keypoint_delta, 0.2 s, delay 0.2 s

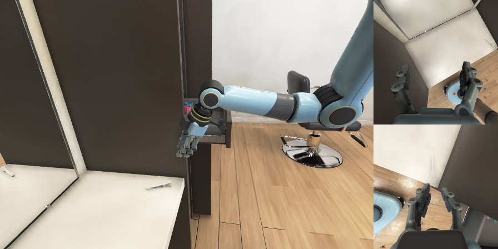R -34 351 569, -42 89 19, -23 -30 92, 26. L -295 125 35, -37 85 37, 65 -5 76, 104. Camera 1244, -2 41 91, 100 5 0

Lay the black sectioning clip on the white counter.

R548428547524508491516516477 L500500500500500500500500500
